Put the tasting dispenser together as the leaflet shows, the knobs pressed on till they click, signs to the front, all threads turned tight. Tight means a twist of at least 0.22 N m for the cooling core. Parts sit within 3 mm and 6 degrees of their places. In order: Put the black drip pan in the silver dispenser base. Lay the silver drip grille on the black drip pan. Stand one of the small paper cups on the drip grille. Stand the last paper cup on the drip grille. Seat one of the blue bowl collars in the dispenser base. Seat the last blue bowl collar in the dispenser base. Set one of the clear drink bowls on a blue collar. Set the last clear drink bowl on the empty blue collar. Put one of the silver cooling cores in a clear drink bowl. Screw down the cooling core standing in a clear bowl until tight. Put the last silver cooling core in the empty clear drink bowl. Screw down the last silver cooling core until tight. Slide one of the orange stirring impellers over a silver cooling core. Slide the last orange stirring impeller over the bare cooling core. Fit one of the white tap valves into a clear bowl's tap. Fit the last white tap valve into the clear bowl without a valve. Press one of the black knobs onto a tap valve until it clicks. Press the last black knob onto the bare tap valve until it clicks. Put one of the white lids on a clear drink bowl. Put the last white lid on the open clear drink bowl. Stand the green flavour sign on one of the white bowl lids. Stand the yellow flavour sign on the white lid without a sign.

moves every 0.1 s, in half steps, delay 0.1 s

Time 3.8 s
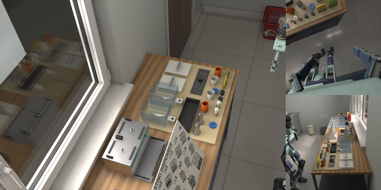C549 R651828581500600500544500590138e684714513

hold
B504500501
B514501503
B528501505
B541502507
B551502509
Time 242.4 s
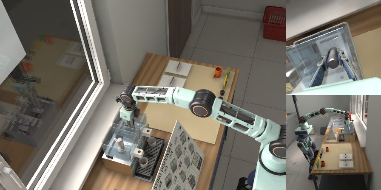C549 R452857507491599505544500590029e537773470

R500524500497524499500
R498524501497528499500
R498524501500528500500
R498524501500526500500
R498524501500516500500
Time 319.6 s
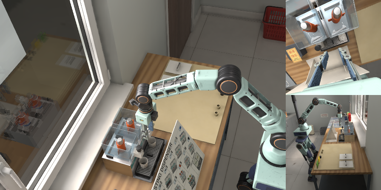C549 R479834483500600500546500589043e560737468

R576524574500514500500
R578524575500514500500
R576524574499512498500
R575526572499514498500
R577526573502514499500
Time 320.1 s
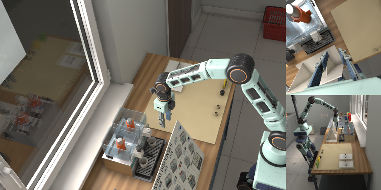C549 R500841504500600500557500582043e571730475

R578526575502514499500
R576524574499514498500
R576526574499514498500
R576526574500514500500
R576524574500514500500e529504536
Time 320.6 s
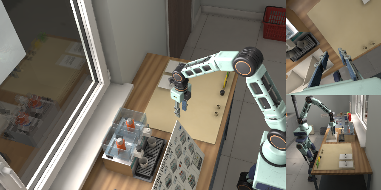C549 R521849524500600500568500574043e579728482

R576524574502514499500e527506537
R575526572502512499500
R575526572500512500500
R578526575499514498500
R576526576499514498500
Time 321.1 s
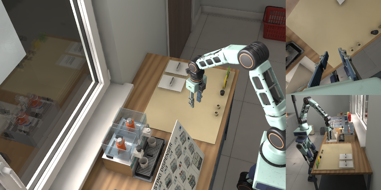C549 R542856545500600500576500565043e586730492

R573524573502514499500
R576524574502514499500
R576524574502514499500
R577526573500514500500
R576526574500514500500
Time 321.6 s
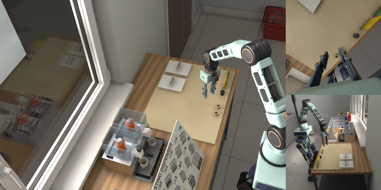C549 R564863565501600499584500554043e593736503

R576526574502514499500
R576528574502514499500
R568534566503512501500
R558542557503510501500
R534544532502506499500
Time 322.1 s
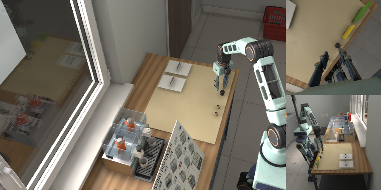C549 R584871584500600499590500543043e600747516

R511540513
R501522502
R500506500
hold
hold
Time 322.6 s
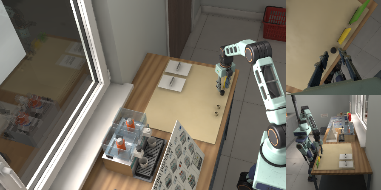C549 R587878587501600500591500541043e602753521

hold
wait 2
R501522497
R502544495501502502500
R502544495
R502532499
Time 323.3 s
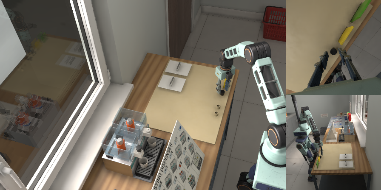C549 R587884587500600500591500540043e601755522

R500516500
R500504500500500500500
hold
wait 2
R500500500500500500460
R500500500500500500460
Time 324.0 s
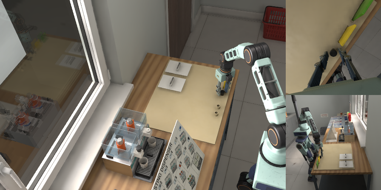C549 R587887586500600500591500540043e601758523

R500500500500500500460
R500500500500500500467
hold
hold
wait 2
R500478500
